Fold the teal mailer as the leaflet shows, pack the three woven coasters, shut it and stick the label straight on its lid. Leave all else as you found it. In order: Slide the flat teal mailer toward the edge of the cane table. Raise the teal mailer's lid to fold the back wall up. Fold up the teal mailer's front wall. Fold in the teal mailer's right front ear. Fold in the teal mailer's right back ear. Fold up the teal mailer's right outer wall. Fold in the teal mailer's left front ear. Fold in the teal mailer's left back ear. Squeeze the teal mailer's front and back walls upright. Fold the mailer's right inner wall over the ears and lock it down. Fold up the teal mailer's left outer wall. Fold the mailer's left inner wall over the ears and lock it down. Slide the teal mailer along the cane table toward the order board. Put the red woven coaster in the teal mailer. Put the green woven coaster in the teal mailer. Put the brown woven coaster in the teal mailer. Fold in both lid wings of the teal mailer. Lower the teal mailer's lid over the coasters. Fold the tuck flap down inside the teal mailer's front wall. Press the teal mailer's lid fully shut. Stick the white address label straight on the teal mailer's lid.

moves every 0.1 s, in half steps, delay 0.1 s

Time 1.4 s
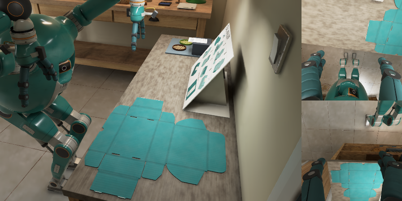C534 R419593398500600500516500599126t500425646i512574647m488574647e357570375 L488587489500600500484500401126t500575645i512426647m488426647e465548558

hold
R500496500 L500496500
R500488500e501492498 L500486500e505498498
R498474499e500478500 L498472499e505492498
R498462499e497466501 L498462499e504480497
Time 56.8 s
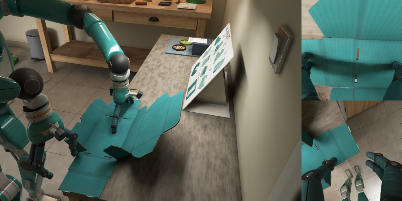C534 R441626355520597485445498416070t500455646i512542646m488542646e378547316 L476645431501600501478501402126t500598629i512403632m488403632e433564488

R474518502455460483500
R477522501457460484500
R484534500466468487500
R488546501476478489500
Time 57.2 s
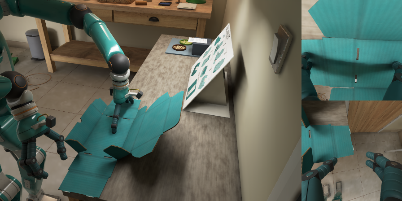C534 R435629355542582462473471408070t500456646i512543646m488542646e381548318 L476645431501600501478501402126t500598629i512403632m488403632e433564488

R496538500485488494500
R499520502492494498500
R503508499
hold
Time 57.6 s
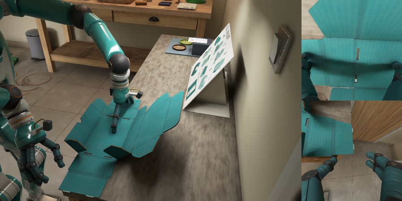C534 R433635355549577458480463409070t500456646i512543646m488542646e383552320 L476645431501600501478501402126t500598629i512403632m488403632e433564488

hold
hold
R504520500
R504536502
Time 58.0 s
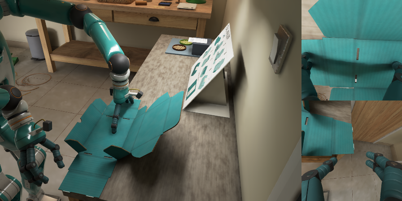C534 R433636355549577458480463409070t500455646i512543646m488542646e383553320 L476645431501600501478501402126t500598629i512403632m488403632e433564488

R506544501
R512542499
R524534497
R534524496
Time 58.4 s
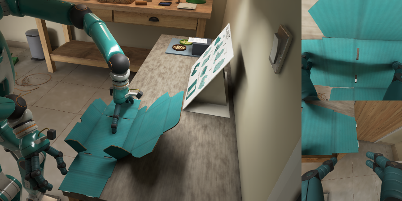C534 R435644355548577458480463409070t500455646i512543646m488542646e384558321 L476645431501600501478501402126t500598629i512403632m488403632e433564488

R532512495
R522500496502498501500
R518478496504494500500e496474491
R517462493509490500500e485458481
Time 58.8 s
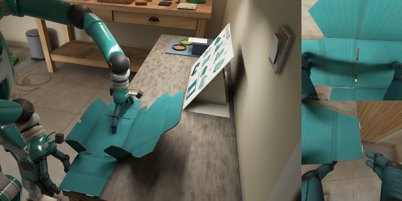C534 R439645355549578460483464408070t500455646i512543646m488542646e384558322 L476645431501600501478501402126t500598629i512403632m488403632e434564488

R524460490514486499500
R528468490522482496500t500502499 L494532503
R530474491528480495500
R529476493531480494500t500504500 L494534503
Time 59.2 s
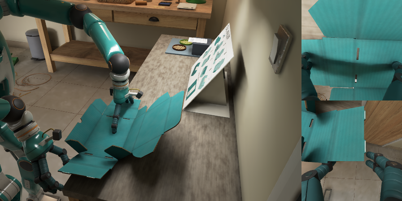C534 R443638354553582479496477403071t500454645i512543646m488542646e377550314 L476645431501600501479501402126t500598629i512403632m488403632e433564488

R520482497532480495500t500503500
R517480507534482496500t500504500i500498500m500498500
R513480514531486496500t500505500i500496500m500496500
R512480520530490495500t500511499i500491499m500490499
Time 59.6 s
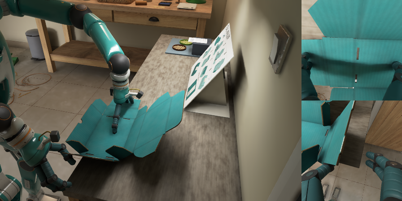C534 R445635355557582502508498400066t500458645i512542646m488542646e369547309 L476645431501600501479501402126t500598629i512403632m488403632e433564488

R510480528528496499500t500520497i500484498m500484498
R510482537529500504500t500522495i500482497m500482497e504484502
R511484542528504511500t500495501i500501501m500502501
R511486547526508514500t500488504i500505502m500505502
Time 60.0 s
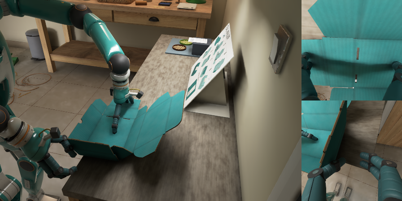C534 R447630363555580523509521403031t500478642i512526645m488526645e368544308 L476645431501600501479501402126t500598629i512403632m488403632e434564488

R509492550521512516500t500484504i500506502
R510500553516512517500t500492502i500500501m500500501
R515506553510508519500i500499500
R517502550505504516500t500497501e544492537
